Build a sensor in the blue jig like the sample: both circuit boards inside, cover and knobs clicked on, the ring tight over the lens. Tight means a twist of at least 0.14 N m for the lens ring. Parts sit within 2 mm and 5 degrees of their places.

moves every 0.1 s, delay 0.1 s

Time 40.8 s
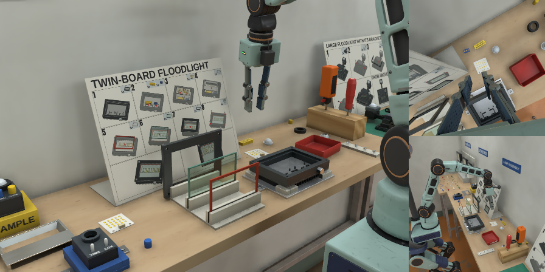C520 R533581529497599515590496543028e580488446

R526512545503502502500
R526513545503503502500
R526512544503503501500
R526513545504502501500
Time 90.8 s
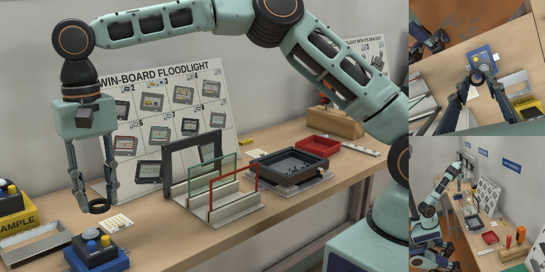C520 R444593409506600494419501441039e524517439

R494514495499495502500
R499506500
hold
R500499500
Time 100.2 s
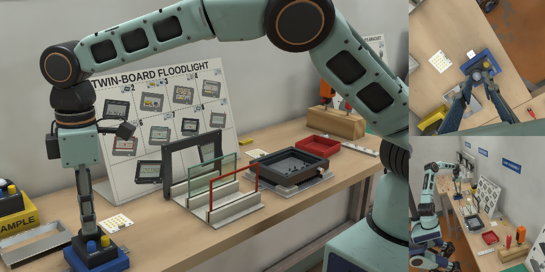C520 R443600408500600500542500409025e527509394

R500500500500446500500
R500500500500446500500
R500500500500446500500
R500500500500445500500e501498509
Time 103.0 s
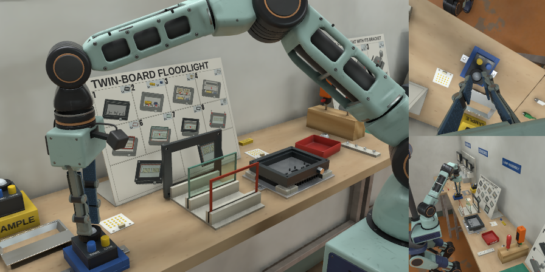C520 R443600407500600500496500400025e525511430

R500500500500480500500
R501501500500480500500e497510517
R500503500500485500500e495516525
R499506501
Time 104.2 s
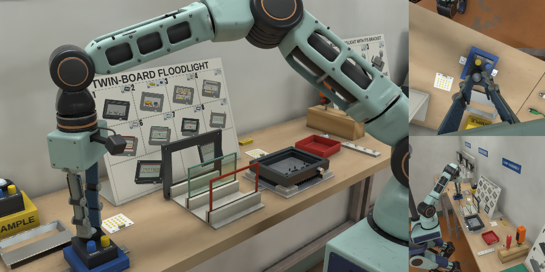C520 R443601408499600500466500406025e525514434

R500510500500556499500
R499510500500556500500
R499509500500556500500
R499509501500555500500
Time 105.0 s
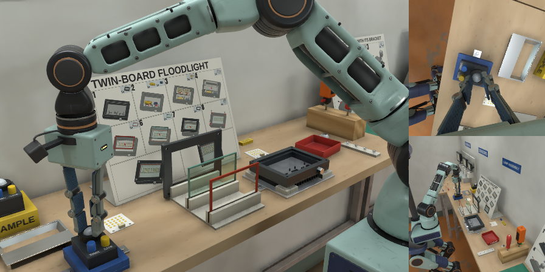C520 R443601407500600500415500553025e526508422

R500509501500556500500
R500509501500556500500
R500509501500557499500
R500509501500555499500
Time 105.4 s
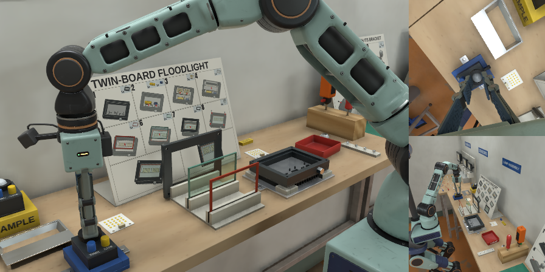C520 R443602407499600500473500596025e527507418

R500509501500556499500
R500509501500556499500
R500509501500555499500
R500508501501556500500
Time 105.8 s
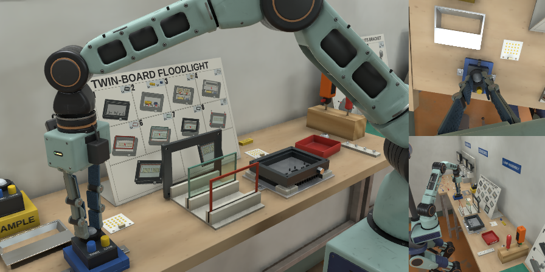C520 R443602407500600499553501585025e527507412

R500508501501556500500
R500508501500556500500
R500508501499555500500
R500508501500556500500
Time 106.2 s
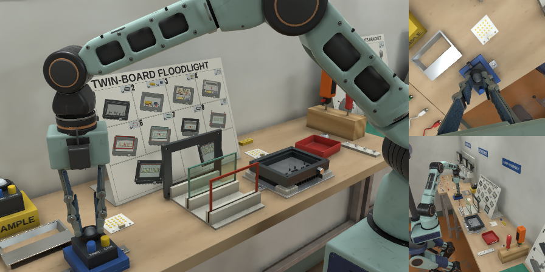C520 R443602407500600500598500518025e527507407

R500508500500555499500
R500508500500556499500
R500508500500555500500
R500508500500556500500
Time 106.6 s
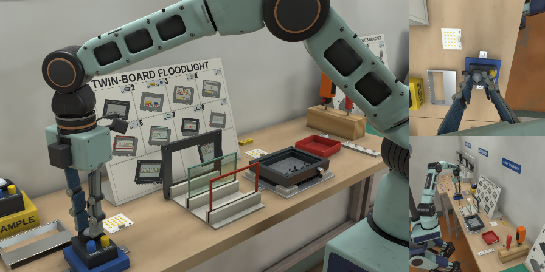C520 R443602408500600500579500439025e527508402

R500508500500548500500
R500508500500535500500
R500508500500525500500
R500508500500522499500
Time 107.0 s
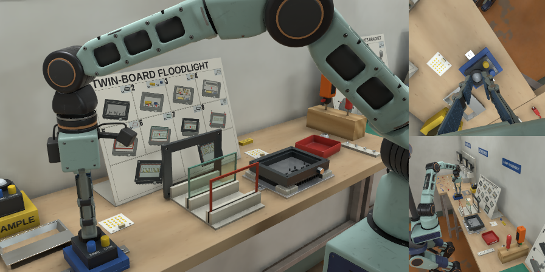C520 R443602408499600500523500403025e527508397

R500508500501521499500
R500508500501518500500e498508479
R500508500500511500500e498508480
hold
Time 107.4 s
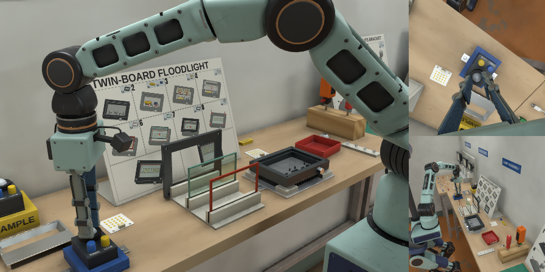C520 R443602408500600500491500400025e527510391

hold
R499501500
R499495500500497500500
R500494500500478500500
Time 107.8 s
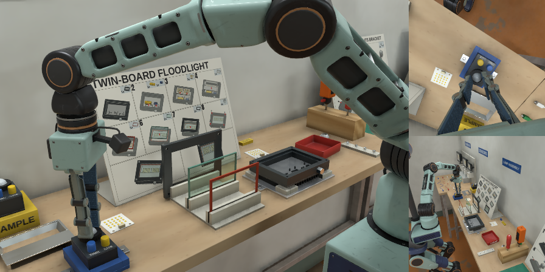C520 R443602408500600500490500400025e527510391

R500495500501457500500
R499499500500447500500
R500500500500446500500
R500500500500446500500
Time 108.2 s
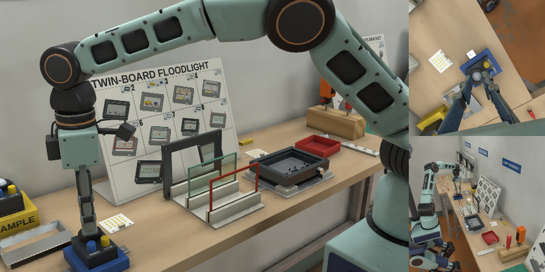C520 R443600408500600500543500410025e527509395

R500500499500445500500e501497509
R500500500500446500500
R500500500500446500500
R500500501500446500500
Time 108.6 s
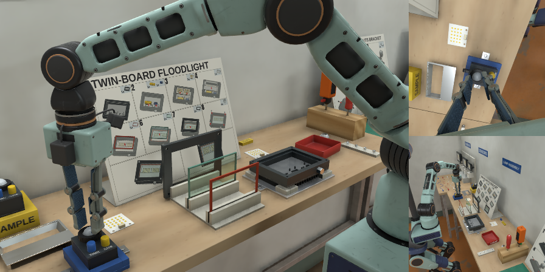C520 R443600407500600500596500472025e528507399

R500500500500445500500
R500500500500445500500
R500500500500446500500
R500501500501445500500
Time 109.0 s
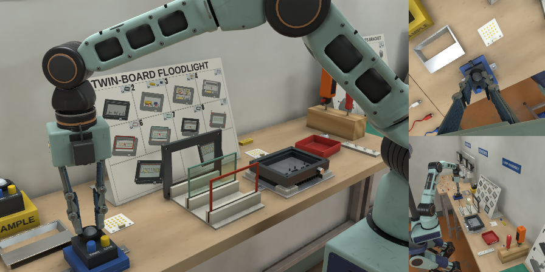C520 R443600407500600500586500552025e528506405

R500501500501446500500
R500500500500446499500
R500500501500446499500
R500501500500445500500
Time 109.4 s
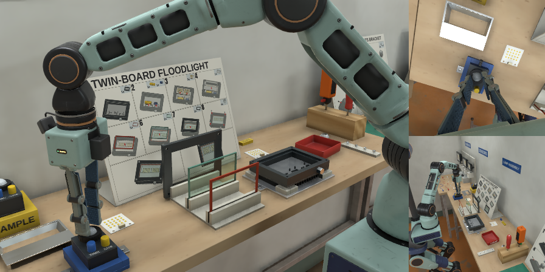C520 R443600407500600500519500598025e527506410

R500500500500446500500
R500500500500446500500
R500500500500445500500
R500500500500445500500
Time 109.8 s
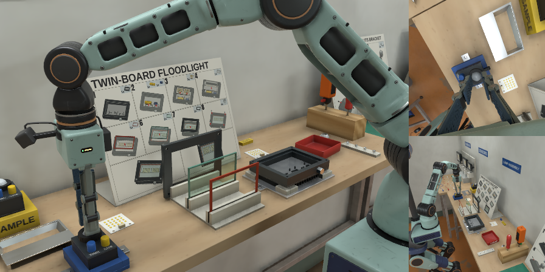C520 R443600408500600500440500580025e527507416

R500500500501446500500e499502508
R500501500501446500500
R500501499500445500500
R500501501500446499500
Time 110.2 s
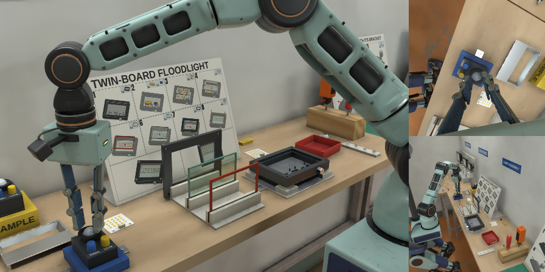C520 R443600407500600501400500508025e527507420

R501500500500446499500
R500500500500446500500
R500500500500446500500
R500500500500445500500
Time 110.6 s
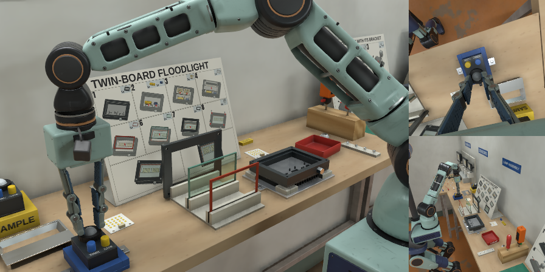C520 R443600408500600500434500425025e526510427

R500500500500447500500
R500500500500460500500
R500501500500474500500
R500500500500480500500
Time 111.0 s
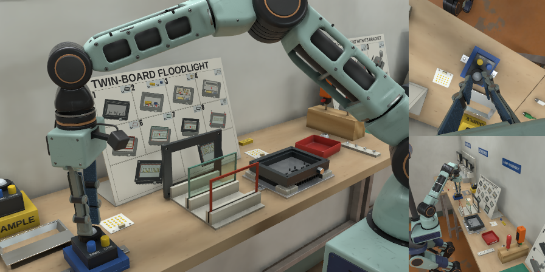C520 R443600408500600500492500400025e525511431

R500500500500481500500
R501501499500480499500e496509514
R501503500500485499500e495515521
R499505501500493500500
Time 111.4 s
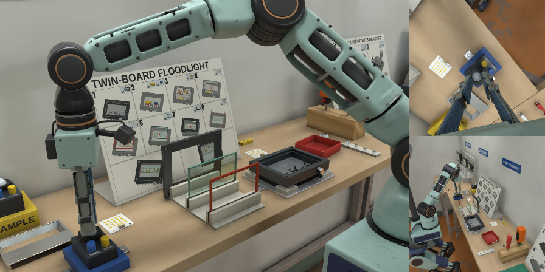C520 R443600407500600501526500403025e524515437

R500507500
R500509499
R500510501500512500500
R500510501500534500500
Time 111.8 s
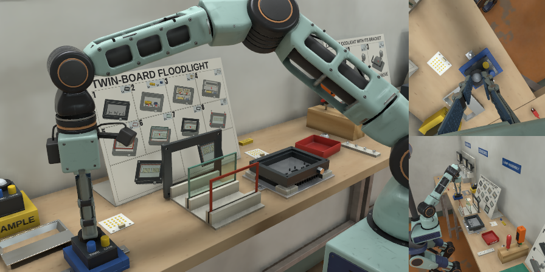C520 R443602407500600501529501404025e524516437

R500510501500549500500
R500510501500554499500
R499510501500555499500
R500510501500555500500
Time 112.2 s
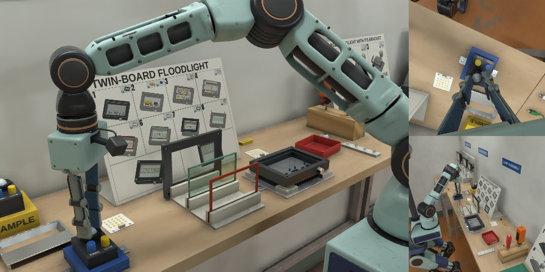C520 R443602407500600500467500405025e524514434

R500510501500554500500
R499510501500553499500
R499510501500554499500
R500510501500554500500
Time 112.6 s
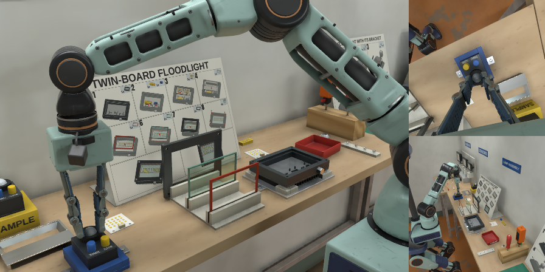C520 R443602407500600500405500468025e525510427

R500510501500554500500
R499509501500554499500
R499509502500554499500
R500509502500554499500
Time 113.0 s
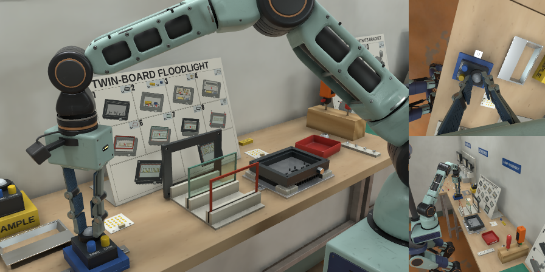C520 R443602407500600500412500547025e526508422

R500509501500555500500
R500509501501554500500
R500509501500555499500
R500509501500554499500
